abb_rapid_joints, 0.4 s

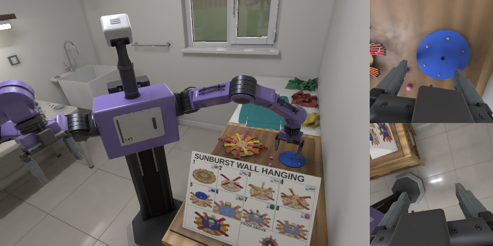R joints 149 69 72 117 -17 -118 51, 396 -245 405, 24 20 -95, 64 -77 0, 94. L joints 120 24 -61 92 73 -62 44, 289 664 64, -1 0 -100, 83 55 -1, 94. Torso joints 713. Base. Camera 943 -29 791, -82 23 -52, 32 94 -9
T_ROB_R: MoveAbsJ [149.3,69.4,71.7,117.1,-17.5,-118.2,51.0], vmax, fine, tool0;
T_ROB_R: g_MoveTo 94.0;
T_ROB_L: MoveAbsJ [119.6,23.8,-61.5,91.6,73.1,-62.0,43.8], vmax, fine, tool0;
T_ROB_L: g_MoveTo 94.0;
Set_torso [712.9];
Set_base [0.0,0.0,0.0];

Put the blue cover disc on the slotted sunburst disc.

T_ROB_L: MoveAbsJ [117.0,24.8,-59.2,86.3,72.9,-62.8,50.2], vmax, fine, tool0;
